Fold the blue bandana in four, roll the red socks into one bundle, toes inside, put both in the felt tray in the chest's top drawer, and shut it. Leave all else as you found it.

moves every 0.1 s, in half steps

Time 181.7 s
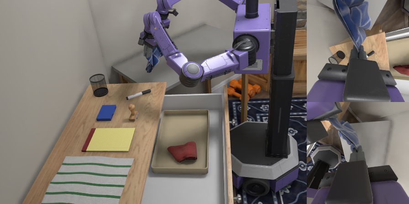C534 R478680657468593517437466570004e566633710 L465691631474594523571535439007e522680562

R535540502
hold
R537542502
hold
hold
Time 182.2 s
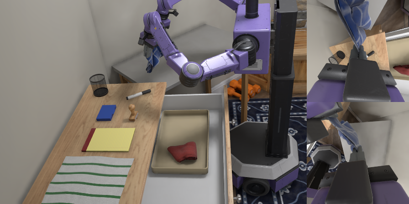C534 R479680657468593517437466569004e566633710 L465691631474594523571535439007e522680562

R535540500
hold
R535540500
R535540500511492492500
hold
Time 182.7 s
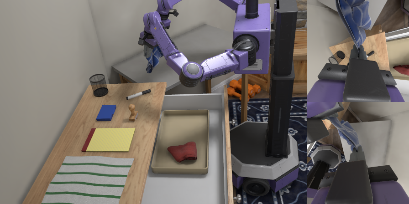C534 R479680657468593517437465569004e566633710 L464691631474594523571535439007e522680562

R535540502
R535542502509492490500
hold
hold
R535540500
R539544504509492490500 L507500507498500500500
